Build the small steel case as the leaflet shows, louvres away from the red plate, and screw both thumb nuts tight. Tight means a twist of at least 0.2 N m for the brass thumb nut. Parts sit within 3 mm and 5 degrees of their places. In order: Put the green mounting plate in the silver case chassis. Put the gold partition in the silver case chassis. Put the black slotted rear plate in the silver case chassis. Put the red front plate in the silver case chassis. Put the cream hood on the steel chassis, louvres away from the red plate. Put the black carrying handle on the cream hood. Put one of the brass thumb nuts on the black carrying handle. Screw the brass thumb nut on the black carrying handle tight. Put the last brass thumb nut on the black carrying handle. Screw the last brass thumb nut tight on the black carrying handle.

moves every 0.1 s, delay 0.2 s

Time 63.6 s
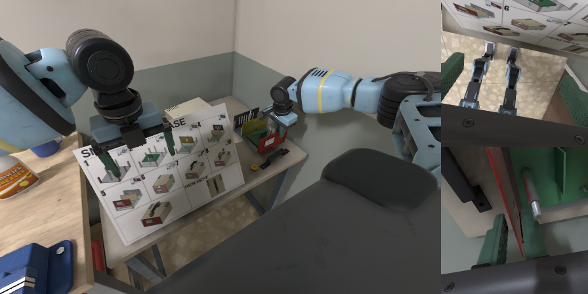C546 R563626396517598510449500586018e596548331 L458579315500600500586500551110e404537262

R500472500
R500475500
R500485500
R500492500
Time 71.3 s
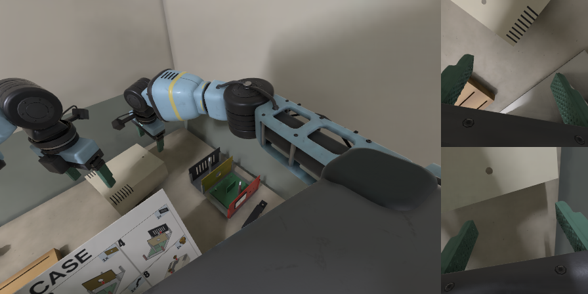C546 R435615371480597515422475558090e514551329 L419597315500600500597500474090e385544246

L468531513501520500500
L477521510501514501500
L487511506501509501500
L494504503
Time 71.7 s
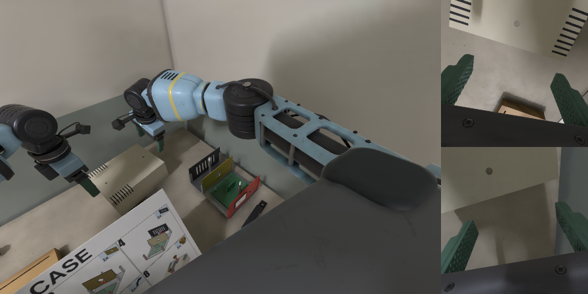C546 R435615372480597515422475558090e514552329 L403612321501600500583499445090e385552246

hold
hold
hold
R500504499 L501504500
R499508497500501500500 L502508499
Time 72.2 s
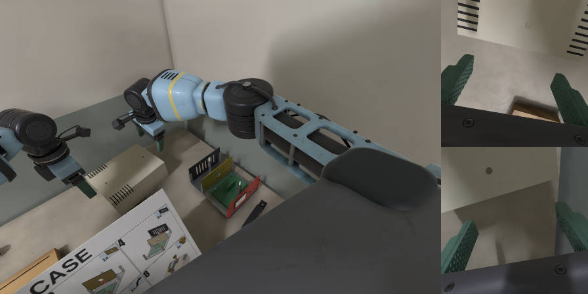C546 R435615372480597515422475558090e514552329 L401614322500600500580500440090e385553247

R499515496 L503515498
R498519497 L503520499
R499523498 L502524499
R499522498 L501523500
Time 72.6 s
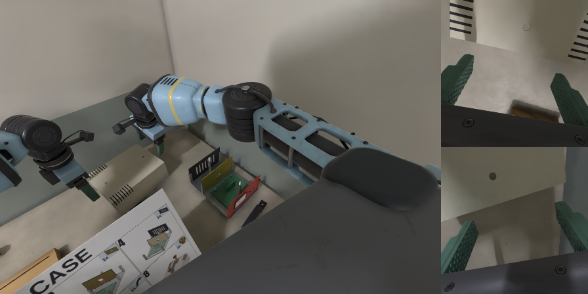C546 R435619371480597515423475558090e514553328 L401617322500600500580500440090e385555246

R498518497 L502519502e504506504
R496512496 L503513504500501500500
R496507494 L504506506
R496502494e498497499 L505502506
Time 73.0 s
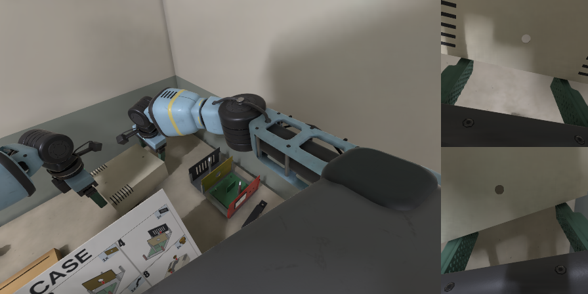C546 R434628369480597515423475559090e512559327 L402627322500600500580500440090e387559247

R494501493 L507502507
R493501491 L507501508
hold
hold
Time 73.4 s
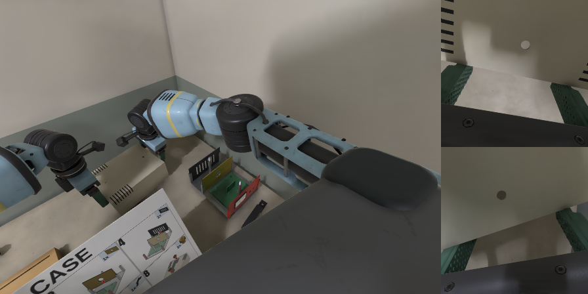C545 R434629369481597516423475559090e511559326 L403628323499600499580500439090e388560249

hold
R492498491 L507499507
R492495490 L507495507
R492487489499500501500 L507487507
R493479487499501501500 L507478505502500499500
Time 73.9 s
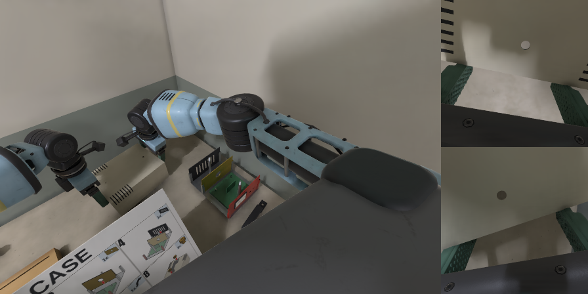C545 R434629369481597516423475559090e511559326 L403628323499600499579500439090e388560249

R494473482499503501500 L505471502502502499500
R496471477499505501500 L504468500501505499500
R497467472498507501500 L502465498501507499500
R498466468498509501500e509472505 L501463495502509498500
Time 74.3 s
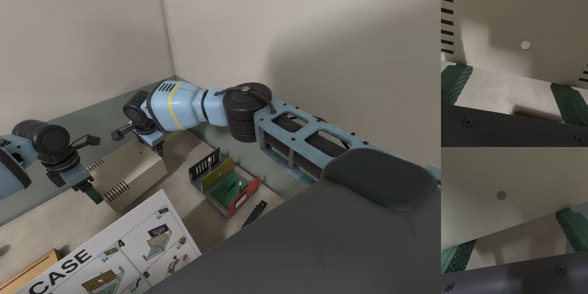C546 R435620367482597517425475561090e514554329 L402619322499600499577500437090e387557248

R498465466499510501500 L501462494502510498500
R498464466499510501500 L502463494502510498500e494480493
R498464466499510501500 L502464494501510499500e495480493
R498463466499510502500 L503462494501510499500e496481494
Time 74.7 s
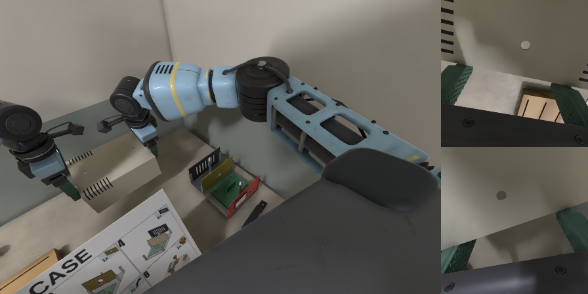C546 R437606357484597519434475571090e520543332 L399605317499600499568500427090e382550243

R498463464499511502500 L503462493501511498500
R497460464499511501500 L503460493501511498500
R496461464499511501500 L504461494501511498500
R496463465499511502500e494474490 L505463494501511498500
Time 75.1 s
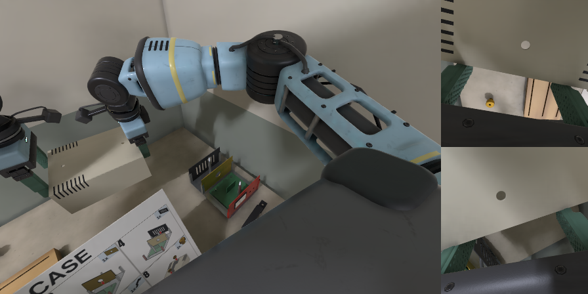C546 R439593347487597521444475579090e523533332 L396592313498600499557500418090e379542238

R496464466499511502500 L506463495501511498500
R496463467500511501500 L507463495501511498500
R495463467500511501500 L508464494500511498500
R494464467500511502500 L508464494500511498500e503481499
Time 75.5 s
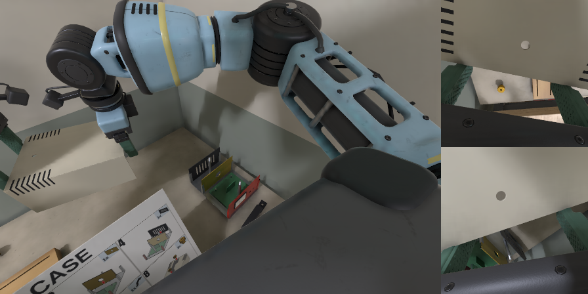C546 R441576334491597523459475588091e523523329 L393575309498600500542500409090e378536235

R493466470500510502500 L509467495501510498500e503478497
R493470473500509502500 L510471495500509498500e504478497
R493477479500507502500 L511478498500507498500e505482499
R492486486500505502500 L512485500500505498500e505487501
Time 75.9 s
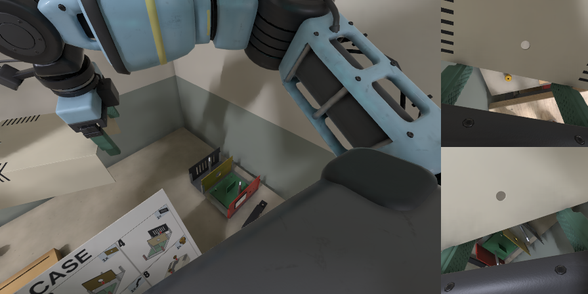C546 R443562323495597524472475593091e521514325 L391561304498600500529500404090e378528232

R491492491 L513491502e504492502
hold
hold
hold
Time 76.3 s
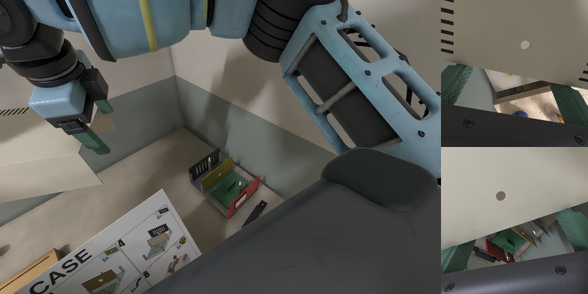C546 R443557319496597524477475594091e520510322 L390556303498600500524500403090e378523230

hold
hold
hold
B500500499
B499501493
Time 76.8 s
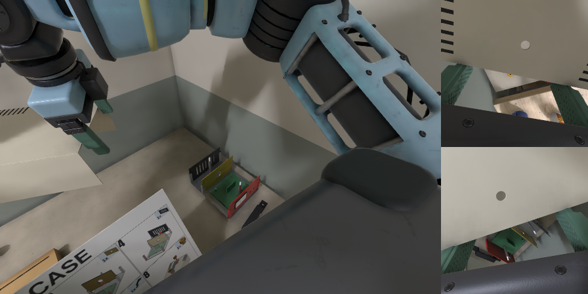C546 R443557319496597524477476594091e520510322 L390556303498600500524500403090e378522230

B497501482
B494502470
B493503460
B491503450
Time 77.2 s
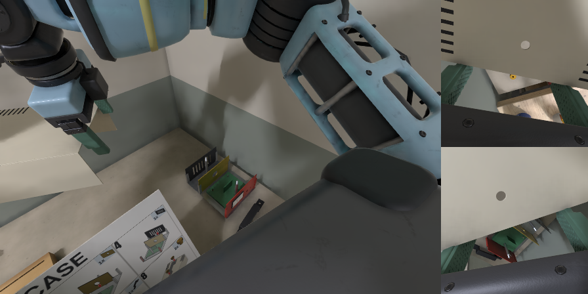C546 R443557319496597524477476594091e520510323 L390556303498600500524500403090e379522229

B490504442
B489505434
B488505429
B487505425
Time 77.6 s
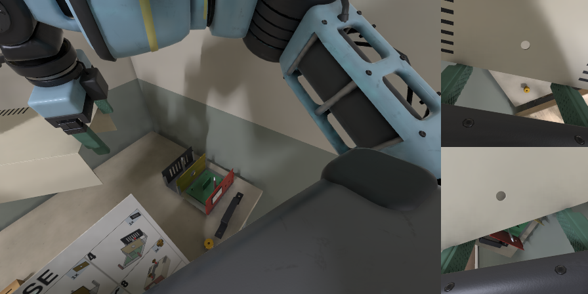C546 R443557319496597524477476594091e518510323 L390556303498600500524500403090e378522227

B487506423
B487506423
R491498495 B487506424
B488505427
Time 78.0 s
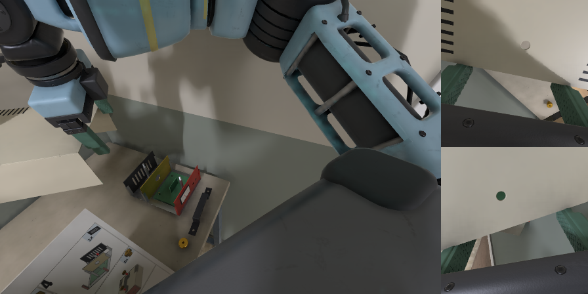C546 R443557319495597524477476594091e517510323 L390556303498600500524500403090e378522227

B489505431
B489505437
B490504444
B492503453
